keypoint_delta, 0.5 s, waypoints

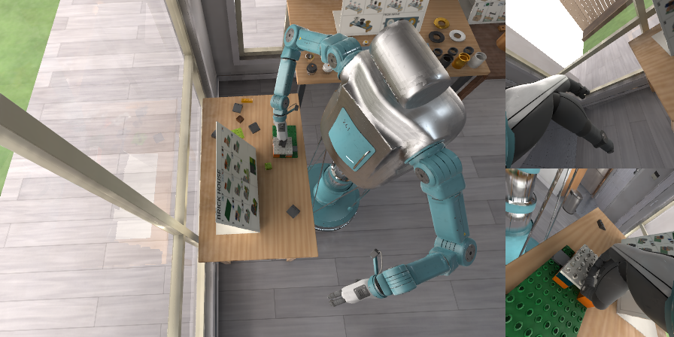R 121 1287 664, 0 100 -1, 4 -1 -100, 0, tips 19 40 102, 19 56 103, 7 43 68. L 294 1051 -31, 0 100 0, 89 0 45, 96, tips 15 12 123, 21 -106 124, 4 -106 125. Base. Camera 1332, -2 93 37, 100 2 0

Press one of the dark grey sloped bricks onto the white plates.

R486476509503500522496501484t498481504i498518505m500500506 L499500501500500500500499500 B500500500
